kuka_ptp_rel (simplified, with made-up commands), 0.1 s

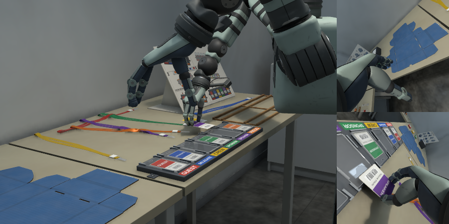R joints 146 49 -6 127 -3 -11 -102, 378 -246 44, 4 -1 -100, 40 92 1, 39, tips 12 13 104, 20 64 105, 6 66 105, -8 36 47. L joints 155 2 -86 120 -71 -21 -35, 327 457 271, 0 0 -100, -100 0 0, 81, tips 13 10 103, 18 -89 104, 3 -90 105, -11 -90 102. Torso joints 664. Base. Camera 173 1155 427, 20 -95 -24, -98 -20 -2

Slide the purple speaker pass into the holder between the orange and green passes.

R: PTP_REL {A1 -0.94, A2 0.11, A3 0.33, A4 -0.31, A5 -0.23, A6 0.30, A7 -0.29}
R: GRIP(24.5)
